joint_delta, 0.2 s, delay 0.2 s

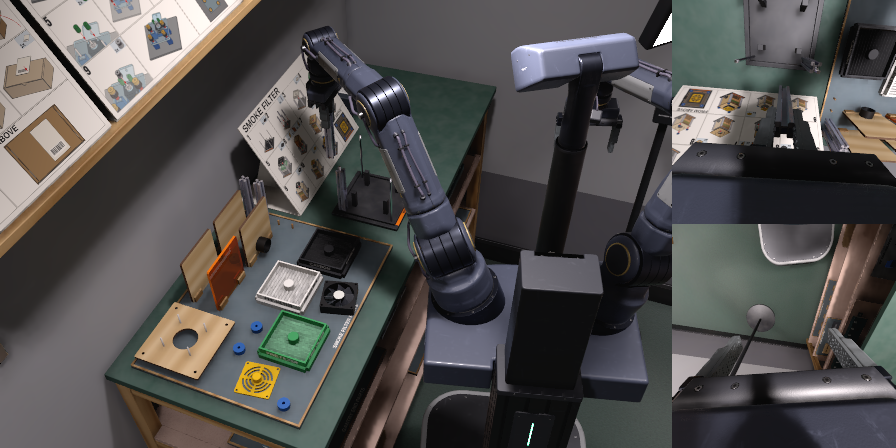R joints -23 10 10 99 -19 83 37, 362 -105 274, 0 0 -100, 0 100 0, 110. L joints 16 22 -19 61 -9 87 41, 439 516 259, 0 -1 -100, -97 25 0, 20. Torso joints 524. Base. Camera -1021 200 1345, 70 15 -70, 15 -99 -7

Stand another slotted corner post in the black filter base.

R500500500500500500500500 L418570519359495602591480 B500500500
